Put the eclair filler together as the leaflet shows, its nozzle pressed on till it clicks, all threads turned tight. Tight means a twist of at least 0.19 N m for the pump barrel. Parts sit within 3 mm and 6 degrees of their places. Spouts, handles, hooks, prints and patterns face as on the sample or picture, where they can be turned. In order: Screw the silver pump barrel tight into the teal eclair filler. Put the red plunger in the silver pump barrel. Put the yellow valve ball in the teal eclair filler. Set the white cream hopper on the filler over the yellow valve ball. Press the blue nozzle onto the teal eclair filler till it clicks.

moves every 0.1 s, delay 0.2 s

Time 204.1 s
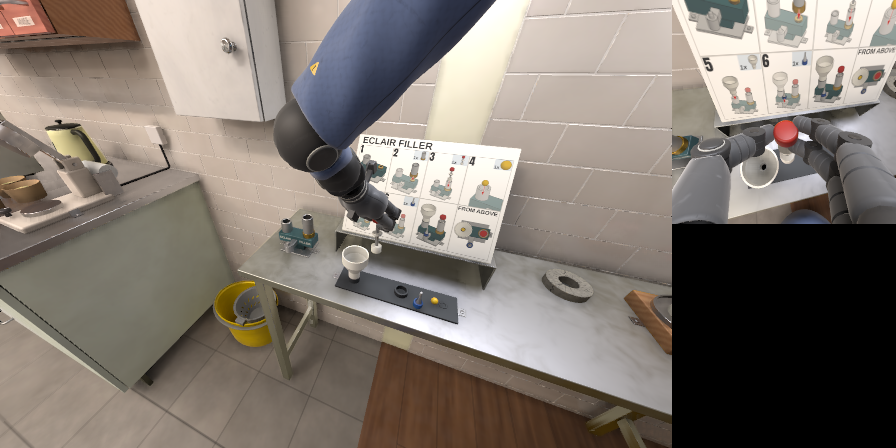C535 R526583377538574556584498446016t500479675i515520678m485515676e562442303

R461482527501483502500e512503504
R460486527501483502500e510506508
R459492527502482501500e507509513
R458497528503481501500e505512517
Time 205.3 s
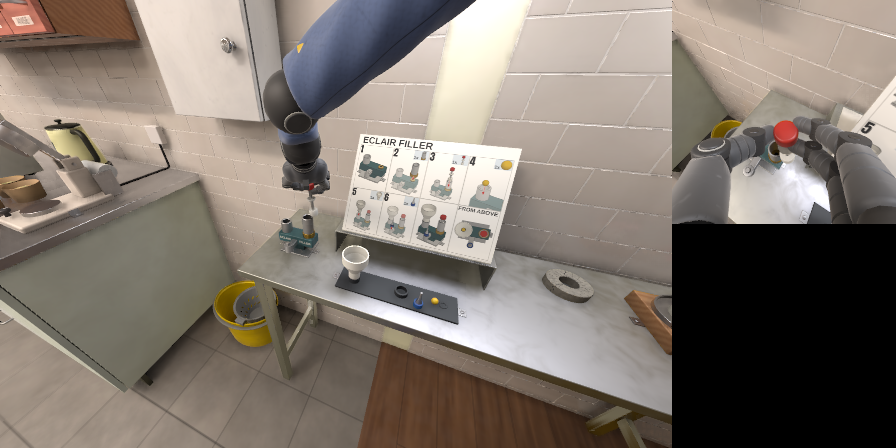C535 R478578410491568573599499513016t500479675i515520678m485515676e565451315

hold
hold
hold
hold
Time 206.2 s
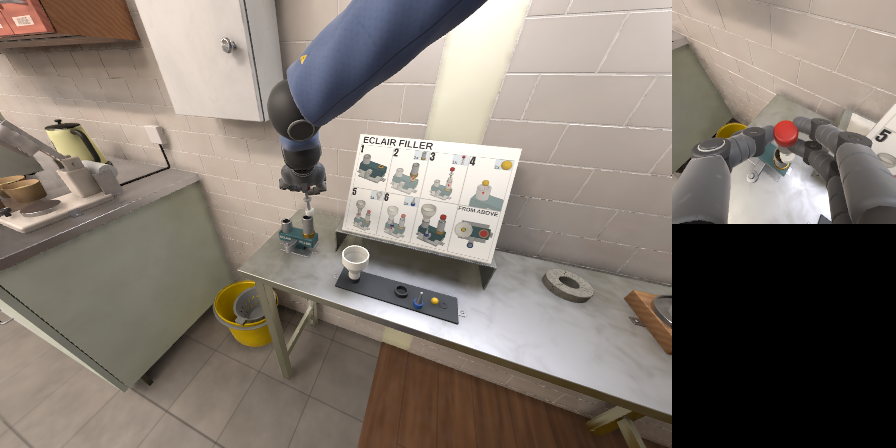C535 R476579411487565575599502515016t500479675i515520678m485515676e566453317

R498505499502500503500
R498504499
R498503498
hold
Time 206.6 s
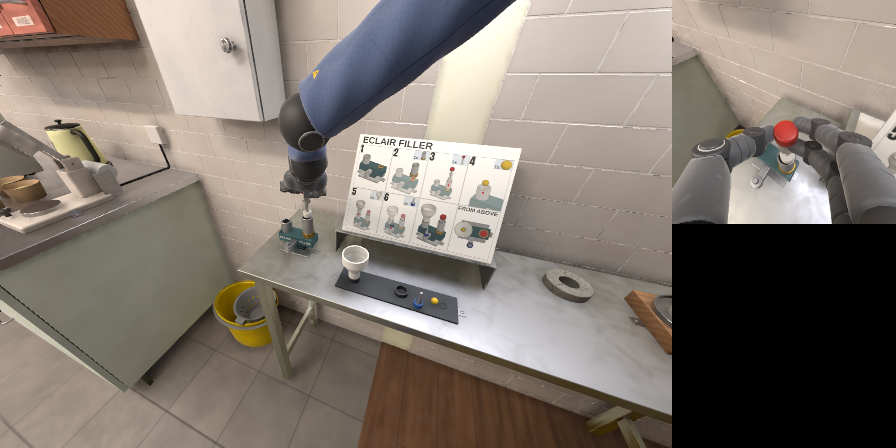C535 R476582412483562577598508516016t500479675i515520678m485515676e568456320

R499500499
hold
Ri500475489m500488495
R499500499
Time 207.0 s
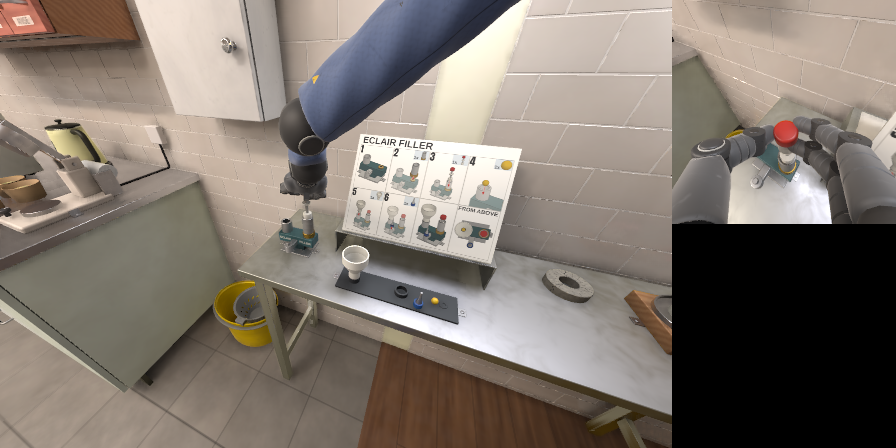C535 R476583412483561577598508516016t500479675i515520678m485515676e568457321

R499505499
R499511499
R499518499
R499523499e493512513
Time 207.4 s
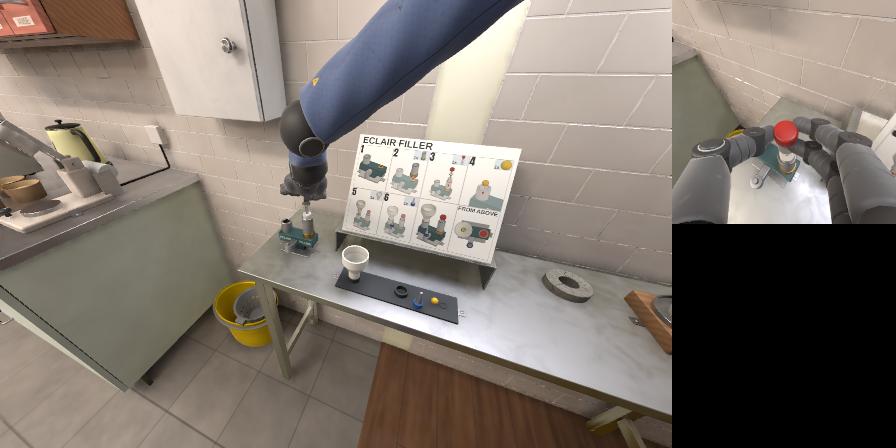C535 R476585412482561577598508516016t500479675i515520678m485515676e568457322

R499526499e492514514
R499526499e493515515
R499522499e495514514
R499516500e496511511
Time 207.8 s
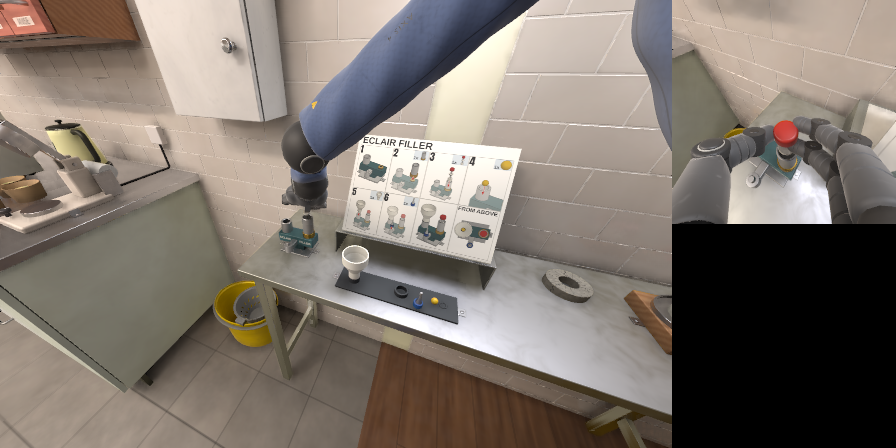C535 R476594412482561577598508516016t500479675i515520678m485515676e566461326

R499513500e497510509
R498510501e497509508
R498509502e497508507
R498508502
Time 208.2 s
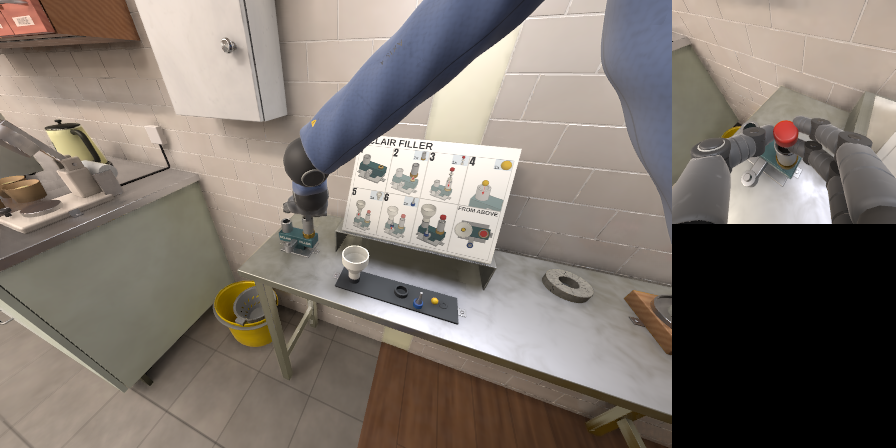C535 R476600412482561577598508516016t500479675i515520678m485515676e564465330

R499508501
Ri500478491m500485494
R499506500
R499503499
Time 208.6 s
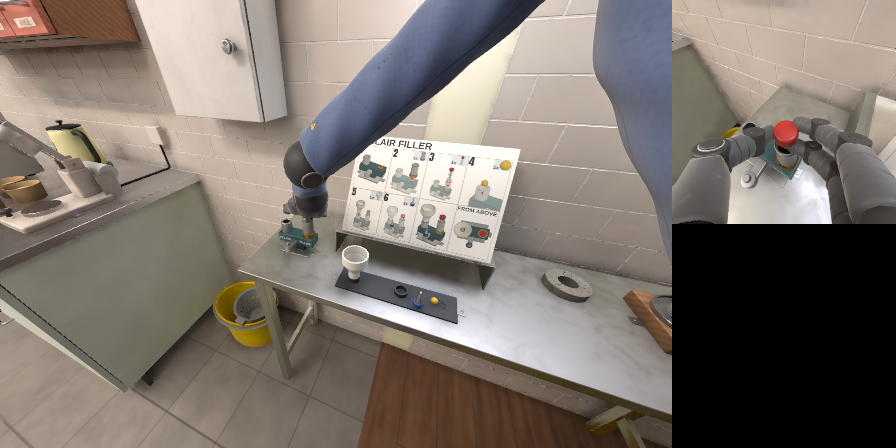C535 R475601413482561577598508516016t500479675i515520678m485514676e563467332

R499501498
R499499498
R499499498
R499499498
hold
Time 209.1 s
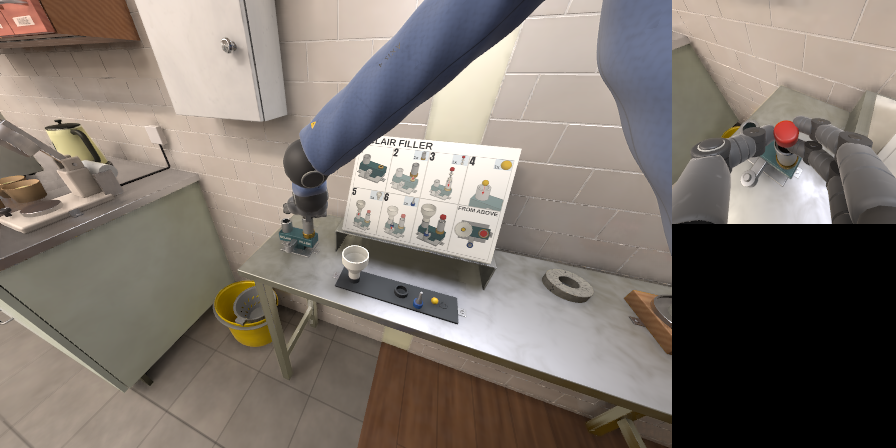C535 R476601412482561577598508516016t500479675i515520678m485514676e564466330

hold
Rt500513495i500488496m500492497
Rt500499500i500499500m500499500
Rt500498500i500501500m500501500
Rt500498500i500502500m500503500
Rt500497500i500503500m500504500
Rt500492501i500508500m500513501
Rt500489501i500510500m500518502
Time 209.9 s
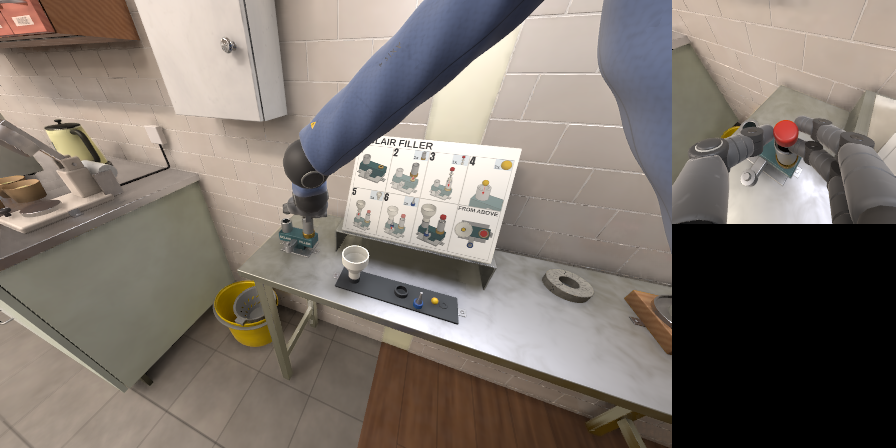C535 R476601411482561577598508516021t500476675i515523678m485516676e563466330

Rt500493501i500508500m500520502
Ri500504499m500520502
Rm500519502
Rm500509502
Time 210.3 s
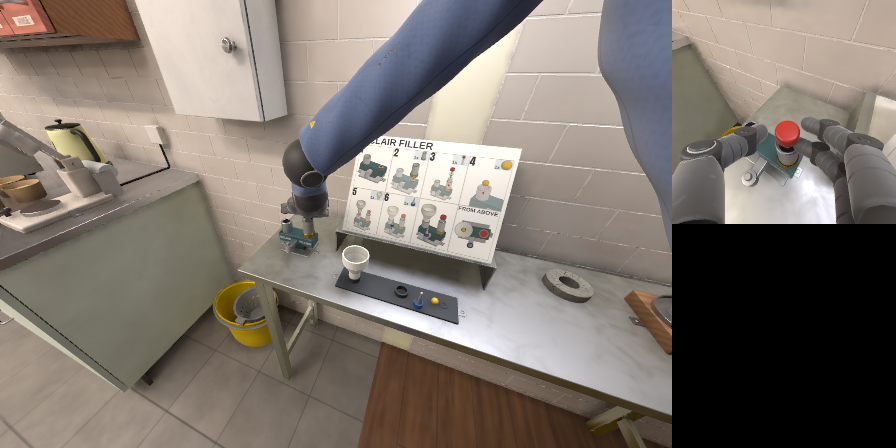C535 R475600411482561577598508516039t500467676i515532678m485525676e563466330

Rm500497500
Rm500492500
Ri500499501
hold
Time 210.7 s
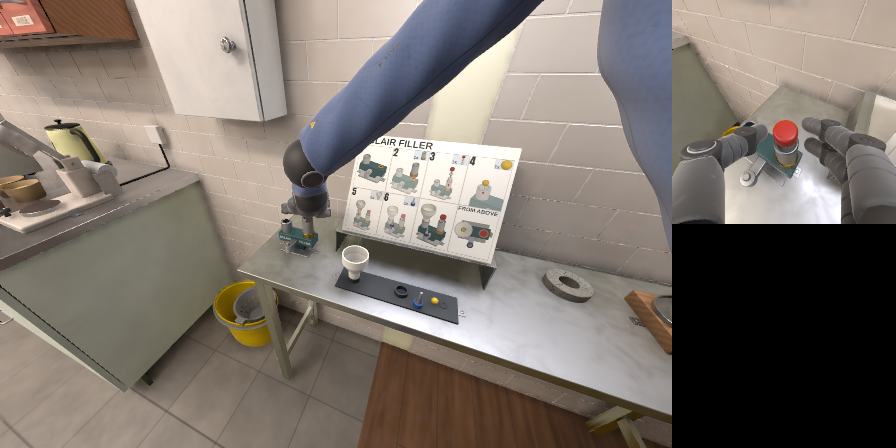C535 R476601411483561577598508516046t500467676i515532677m485538678e563466330

R500496497
R500492493
R502484486
R506477478499501500500e509482483
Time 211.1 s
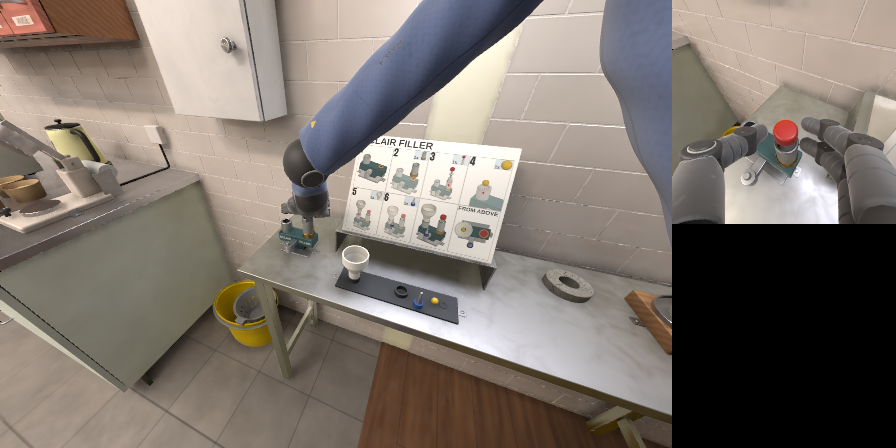C535 R476600411483561577598508516043t500467676i515532678m485533678e564465330

R514478474497504500500t500504500i500494500m500495500e512480480
R524485475494507500500e515483481
R533493476491510500500t500504500i500494500e517486484
R540498476489513500500t500504500i500495500m500495500e518487485
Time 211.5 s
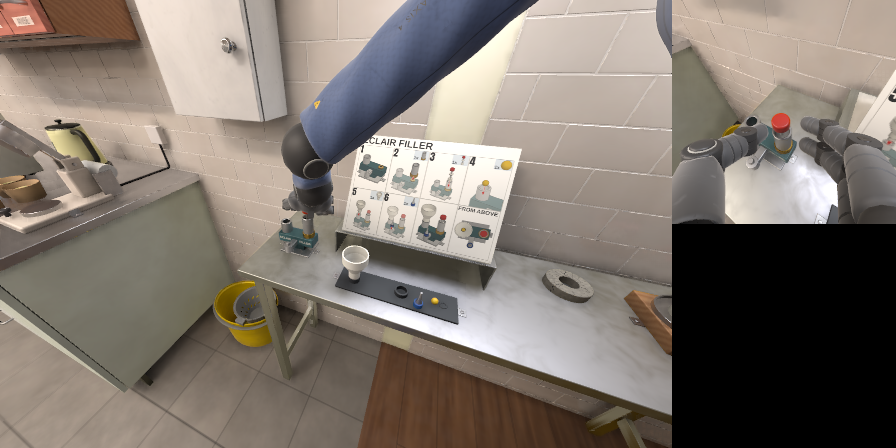C535 R481592402485563576599509512039t500469676i515529678m485530678e567458323

R543499475489515499500t500504500m500495500e516489485
R544501473489516498500t500502500i500497499m500498500e514491486
R543502473490516498500t500508498i500492498m500494499e511492488
R543506474490516497500t500501500i500498500m500499500e508494491
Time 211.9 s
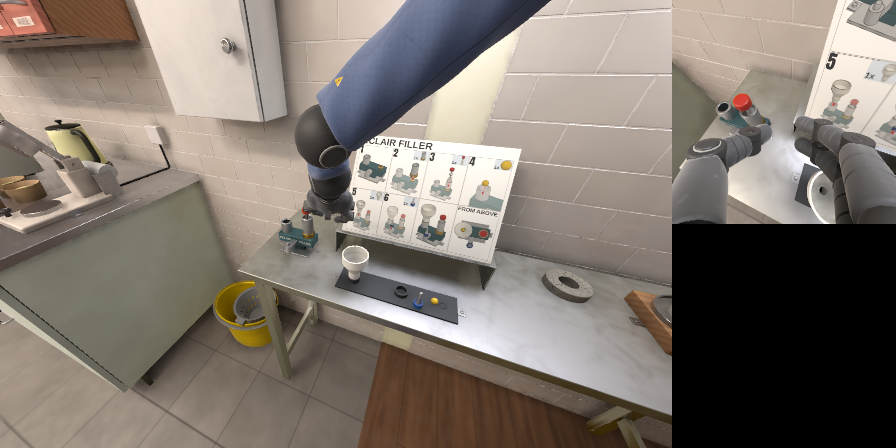C535 R499591392498574568599509492028t500474676i515524678m485525678e574452315

R543510475491517497500t500506499i500496499m500495499e505497495
R543513475492517496500t500498501i500504501m500501501e503499498
R542516475493516496500e501502502
R541518475493516495500e499504505
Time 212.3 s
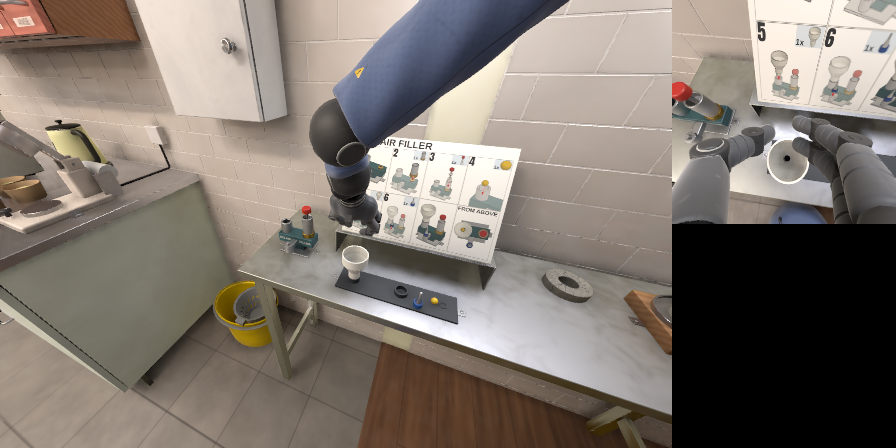C535 R515594382513581558596505472022t500477676i515520678m485522678e578449311

R540521476494517495500m500501500e499509512
R539523477495516495500e510521524
R538526477496515494500e510525528
R538528478496515494500e501522525
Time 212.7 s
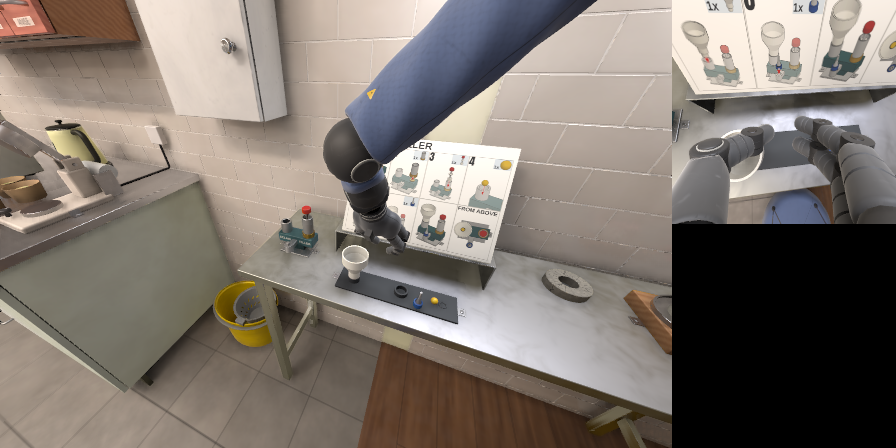C535 R536603371531584544585496448025t500476676i515523678m485523678e579450312

R537529477497515494500e492519522
R536529477498515493500e490520523
R534529478498514493500e490522524
R532527481498513494500e492523523
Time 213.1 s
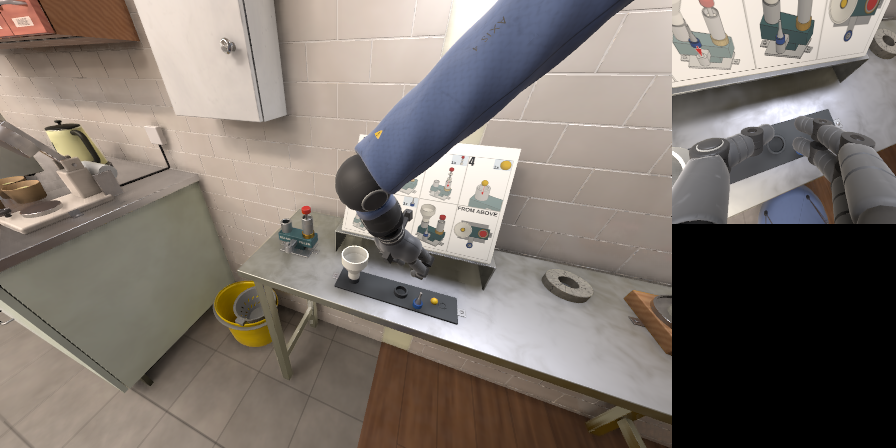C535 R551614363544584533574488434025t500476676i515523678m485523678e581458321

R527521484499510494500
R518515488499507496500
R508507492500504497500
R503502496
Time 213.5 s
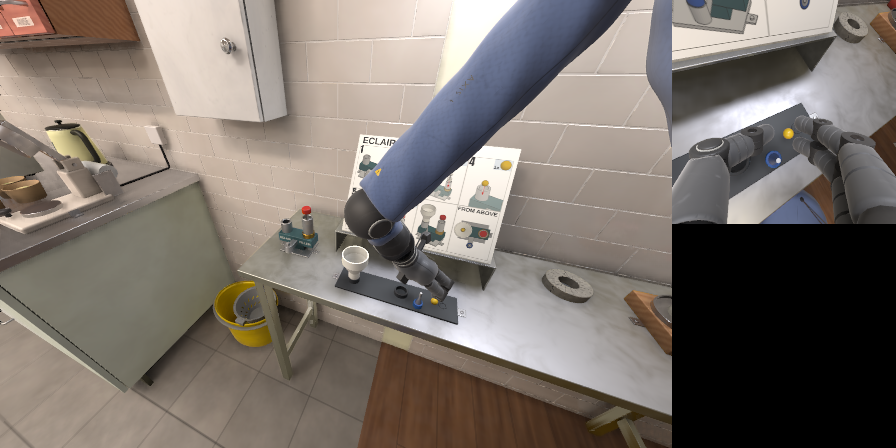C535 R566626354557580522558480421025t500476676i515523678m485523678e577467330

hold
hold
hold
R502505499
R504512499
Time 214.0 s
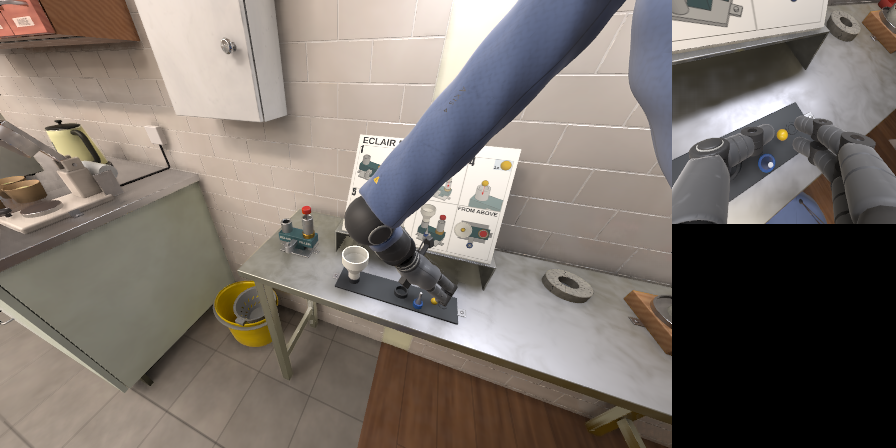C535 R568628353559578520556479420025t500476676i515523678m485523678e576469332

R506518500
R506519500
R505515499
R503509499
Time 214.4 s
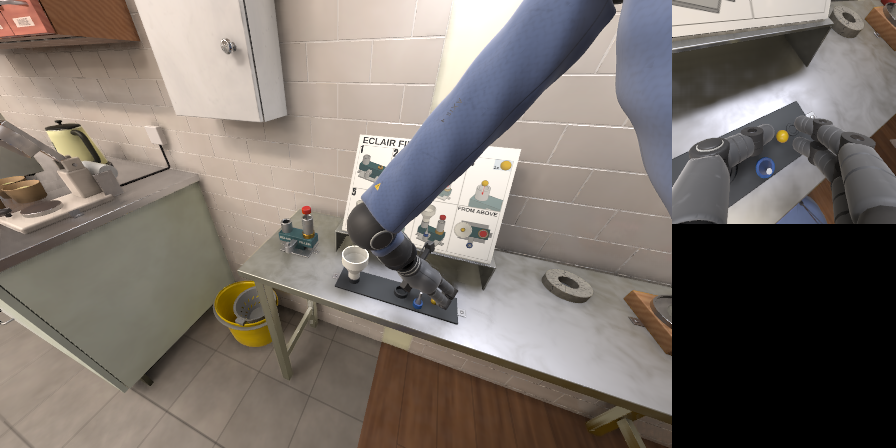C535 R570632353559579520556479420025t500476676i515523678m485523678e576473335

R501503499
R500502499499500500500
R500502499t500498501
hold
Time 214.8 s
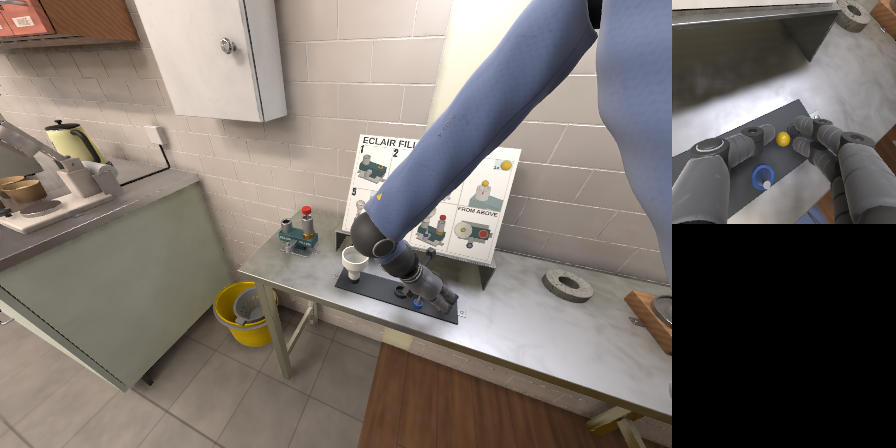C535 R572637353558578521556479420024t500477676i515523678m485523678e577477338

Rt500497502
R500501498
R500500498t500501502i500496500m500496500
R500501499499500500500t500503501i500495500m500495500
R500501499t500505500i500495500m500495500
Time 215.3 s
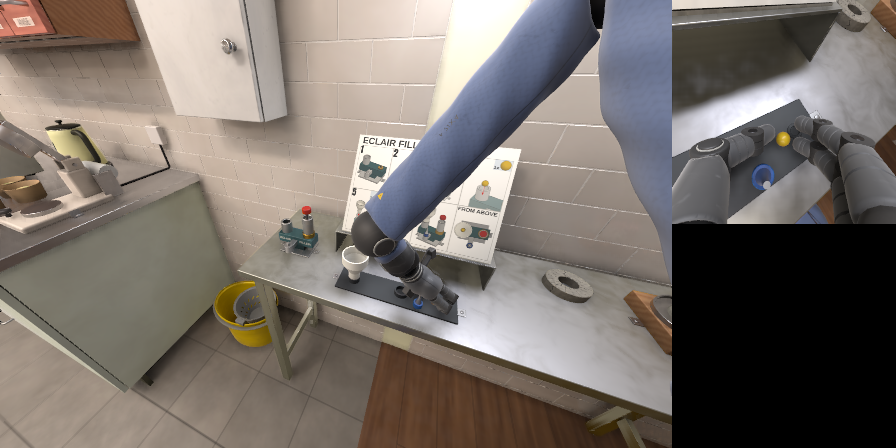C535 R572637353558579520556479420024t500477676i515523678m485523678e578477338

Rt500505500i500495500m500495500
Rt500505500i500495500m500495500
Rt500505500i500495500m500495500
Rt500499500i500495500m500501500
